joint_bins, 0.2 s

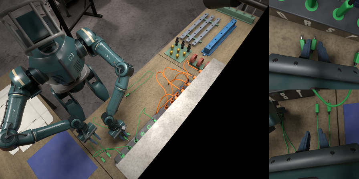R joints 92 37 -120 118 -137 57 -94, 464 -118 72, 49 11 -86, 23 -97 0, 23. L joints 88 6 -124 81 -122 57 -76, 551 28 19, 50 8 -86, 16 -99 0, 20. Torso joints 392. Base. Camera 878 -32 1134, -43 26 -86, 65 76 -9

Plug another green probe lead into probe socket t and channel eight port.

128 128 128 128 128 128 128 54 126 127 128 125 129 127 126 1 128 128 128 128
